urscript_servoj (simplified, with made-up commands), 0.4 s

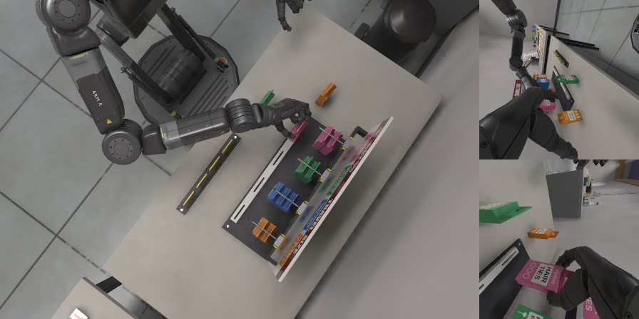R joints 49 31 -64 92 46 -35 -50, 564 -38 188, 74 1 -67, -1 100 0, 50, tips 15 13 124, 23 79 125, 7 79 125, -10 42 56, -22 41 52. L joints 6 81 -36 130 67 -20 -60, 359 243 201, 66 0 -75, 0 100 0, 96, tips 15 12 123, 24 -106 124, 7 -107 125, -10 -40 65, -21 -39 59. Torso joints 393. Base. Camera 572 -341 1302, -8 11 -99, 80 60 0
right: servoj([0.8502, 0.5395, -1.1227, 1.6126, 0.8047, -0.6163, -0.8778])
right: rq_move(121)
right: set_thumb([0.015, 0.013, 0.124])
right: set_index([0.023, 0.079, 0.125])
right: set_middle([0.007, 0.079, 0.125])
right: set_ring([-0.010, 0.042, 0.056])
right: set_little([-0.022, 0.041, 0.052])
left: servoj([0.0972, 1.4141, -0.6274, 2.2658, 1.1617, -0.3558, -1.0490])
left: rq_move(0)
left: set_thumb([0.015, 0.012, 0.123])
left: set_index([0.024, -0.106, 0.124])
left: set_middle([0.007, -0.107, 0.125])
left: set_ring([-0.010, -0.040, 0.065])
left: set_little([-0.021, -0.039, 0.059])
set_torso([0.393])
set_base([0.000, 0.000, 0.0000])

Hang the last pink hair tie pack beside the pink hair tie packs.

right: servoj([0.8971, 0.4365, -1.1374, 1.4881, 0.8187, -0.6095, -0.9039])
right: rq_move(161)
right: set_thumb([0.016, 0.028, 0.122])
right: set_index([0.023, 0.071, 0.124])
right: set_middle([0.006, 0.071, 0.124])
right: set_little([-0.021, 0.040, 0.052])
left: servoj([0.0972, 1.4125, -0.6267, 2.2670, 1.1586, -0.3578, -1.0462])
left: set_thumb([0.016, 0.012, 0.123])
left: set_middle([0.007, -0.106, 0.125])
left: set_ring([-0.010, -0.040, 0.066])
left: set_little([-0.021, -0.039, 0.060])
set_base([0.000, 0.000, 0.0001])
